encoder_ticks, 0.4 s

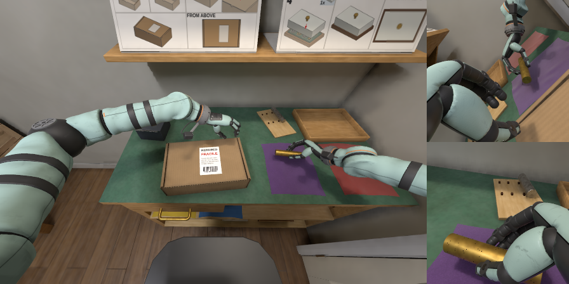R joints 31 91 -52 113 64 -10 76, 476 -315 56, 11 63 -77, 99 -16 0, 19, tips 13 20 104, 18 52 105, 4 51 105. L joints 79 42 -69 92 126 -40 -33, 495 -62 144, 2 -39 -92, -3 92 -39, 29, tips 12 -19 104, 18 -60 105, 3 -60 105. Torso joints 221. Base. Head 0 43. Camera 154 -2 538, 62 0 -79, 0 -100 0
2398,3078,1461,3331,2774,1930,2909,19,13,20,104,18,52,105,4,51,105,2947,2523,1257,3092,3482,1597,1674,29,12,-19,104,18,-60,105,3,-60,105,221,0,0,2048,2047,2538

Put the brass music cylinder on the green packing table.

2780,3139,938,3337,2797,2144,2771,4,17,51,92,17,31,96,4,40,100,2948,2523,1256,3093,3482,1598,1674,29,13,-19,104,18,-59,105,3,-60,105,221,0,0,2048,2046,2538
